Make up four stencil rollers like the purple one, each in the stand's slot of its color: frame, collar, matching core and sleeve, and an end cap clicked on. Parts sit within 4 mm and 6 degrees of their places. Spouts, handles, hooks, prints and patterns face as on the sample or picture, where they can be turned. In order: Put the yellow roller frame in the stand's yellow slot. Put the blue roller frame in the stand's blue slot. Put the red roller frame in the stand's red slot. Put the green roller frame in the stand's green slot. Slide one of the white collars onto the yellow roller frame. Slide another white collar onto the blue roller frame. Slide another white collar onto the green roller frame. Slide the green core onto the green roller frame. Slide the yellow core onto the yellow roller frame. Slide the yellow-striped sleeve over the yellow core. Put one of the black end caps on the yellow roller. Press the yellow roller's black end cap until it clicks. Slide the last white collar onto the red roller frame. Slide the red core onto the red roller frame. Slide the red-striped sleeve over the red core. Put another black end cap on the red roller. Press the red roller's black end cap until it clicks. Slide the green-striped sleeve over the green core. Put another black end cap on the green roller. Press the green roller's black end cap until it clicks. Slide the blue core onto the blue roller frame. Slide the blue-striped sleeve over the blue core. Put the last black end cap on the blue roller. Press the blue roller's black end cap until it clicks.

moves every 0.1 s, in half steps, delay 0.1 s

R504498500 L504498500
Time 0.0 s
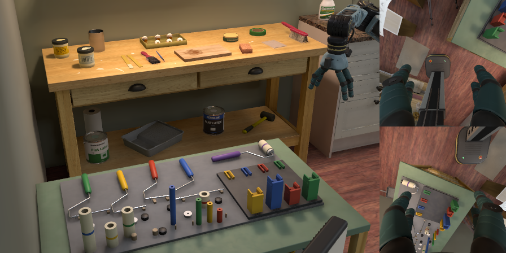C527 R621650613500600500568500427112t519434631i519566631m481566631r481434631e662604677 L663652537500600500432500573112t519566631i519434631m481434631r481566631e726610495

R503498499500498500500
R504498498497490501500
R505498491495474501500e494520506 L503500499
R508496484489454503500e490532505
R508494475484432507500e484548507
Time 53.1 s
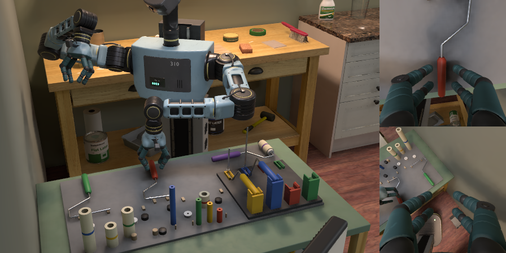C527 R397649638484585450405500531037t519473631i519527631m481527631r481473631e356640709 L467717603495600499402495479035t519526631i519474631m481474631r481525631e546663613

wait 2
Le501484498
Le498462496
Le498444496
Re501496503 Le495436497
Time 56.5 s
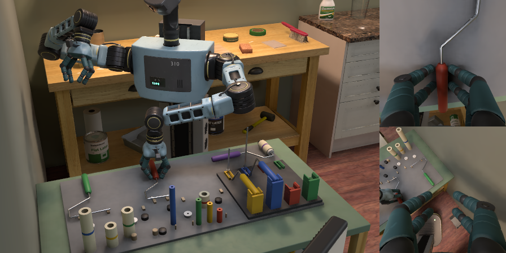C527 R397648638484585450405500531037t519473631i519527631m481527631r481473631e356640709 L468727603495600498402495479023t519517631i519477632m481481631r481519631e545657612

L502460501501498503500t500489496i500514495m500515495r500485495
L517432499500488507500t500484494i500519492m500522491r500478491e530468504
L532416498500476512500m500521491e555458510
L545414495500464516500t500487495i500517493m500519492r500482492e572464515
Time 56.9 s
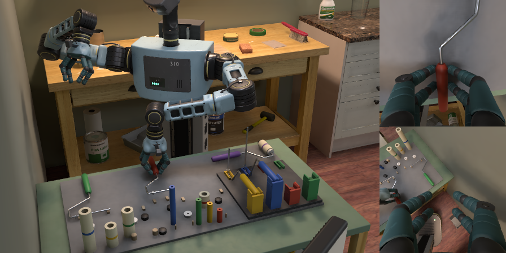C527 R397649638484585450405500531037t519473631i519527631m481527631r481473631e356640709 L468721602493600498403493475017t519514630i519481631m481483631r481516630e546654613

L551422493500458519500t500489496i500516494m500517493r500485494
L555430491502456520500t500490496i500514495m500515494r500486494
L555434491504456521500t500491497i500513496r500487495
L555438491505456522500i500512496m500514495r500488495
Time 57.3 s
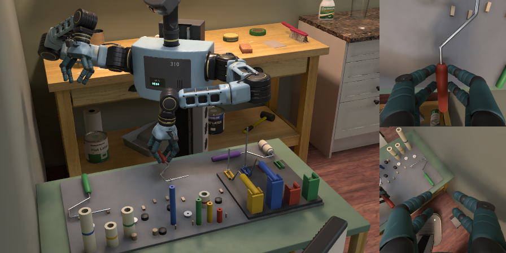C527 R397648638484585450405500530037t519473631i519527631m481527631r481473631e356640709 L476708601483598495413483454017t519514630i519481631m481483631r481516630e559649616

L555438491505456522500m500513495
L556440492507456523500t500492497i500511496r500489496
L556440492508456521500m500512495
L554440492510458522500i500510496
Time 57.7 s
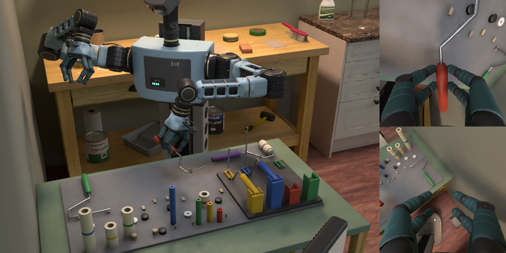C527 R397649638484585450405500530037t519473631i519527631m481527631r481473631e356640709 L485698599472596493430474433017t519514631i519481631m481483631r481516631e573648622

L554440492510458522500i500510497r500490496
L554440492512458523500m500513495r500489496
L555440491512458523500i500512497m500514495r500488496
L556440492513460524500t500491497i500512496r500488495
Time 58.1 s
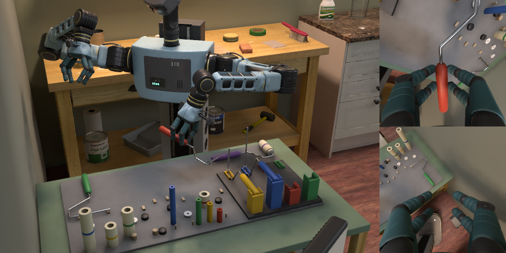C527 R397649638484585450405500530037t519473631i519527631m481527631r481473631e356640709 L493688598461592490452471417017t519514631i519481631m481483631r481516631e584648630

L555440491513460524500
L554440492515460525500
L554440492518460525500
L554440492518462525500t500492497i500511496m500513495r500489496
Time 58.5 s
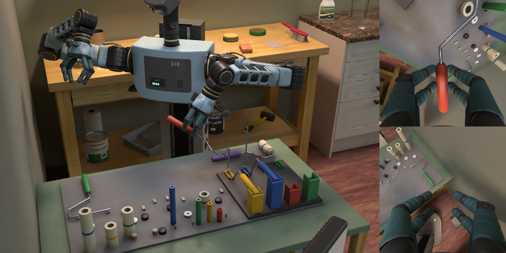C527 R397648638484585450405500530037t519473631i519527631m481527631r481473631e356640709 L502678596451586487477473406017t519514631i519481631m481483631r481516630e592649639

L555440491518462525500
L555440491519464527500
L555440494521464527500
L555440494521464527500
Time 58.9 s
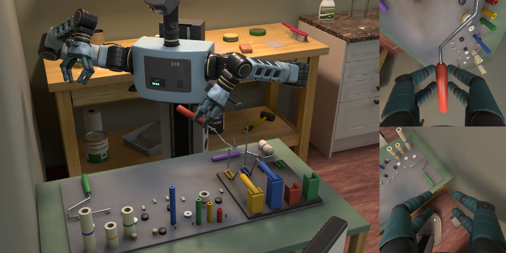C527 R397648638484585450405500530037t519473631i519527631m481527631r481473631e356640709 L511668594442580484502481402017t519514631i519481631m481483631r481516630e598650648

L554440492521464527500
L555440491521466527500
L555440491523468528500
L555444491525468529500
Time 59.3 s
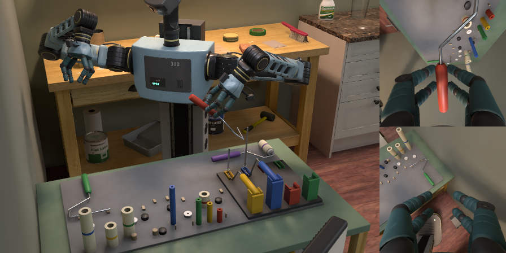C527 R397648638484585450405500530037t519473631i519527631m481527631r481473631e356640709 L520658592434572481524496403017t519514631i519481631m481483631r481516630e601651655

L554446492525468529500
L554450492526470530500
L554450492526470530500
L555454491526472530500
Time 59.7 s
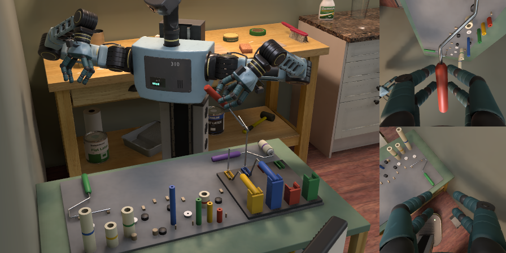C527 R397648638484585450405500530037t519473631i519527631m481527631r481473631e356640709 L528649591426564478540515410017t519514631i519481631m481483631r481516630e603652659

L556460492527472528500
L556466492529474529500
L555472494529474529500
L554478492530476532500
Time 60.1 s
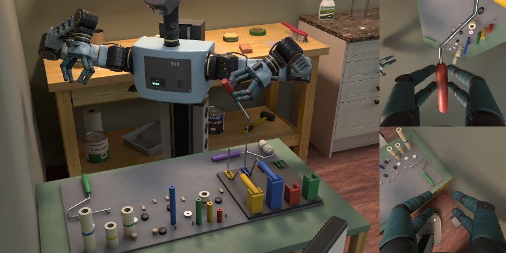C527 R397648638484585450405500531037t519473631i519527631m481527631r481473631e356640709 L538642589420554476549537421017t519514631i519481631m481483631r481516630e604653663

L554488492530476532500
Re499500502 L555502491530478532500e506516525
L556516492533478531500
L556532492533480531500
